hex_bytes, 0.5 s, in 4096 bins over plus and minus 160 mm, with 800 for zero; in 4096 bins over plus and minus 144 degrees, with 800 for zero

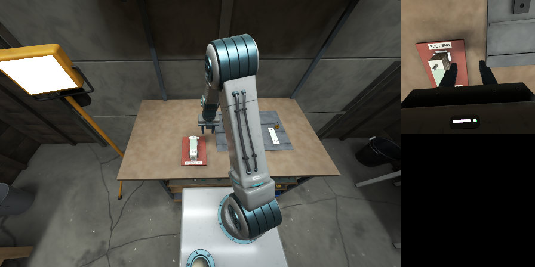R 42 673 507, 0 100 0, 100 0 3, 45. Base. Camera 795, 0 81 59, 100 0 0

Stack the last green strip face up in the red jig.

89FDF4892800800800971800800800
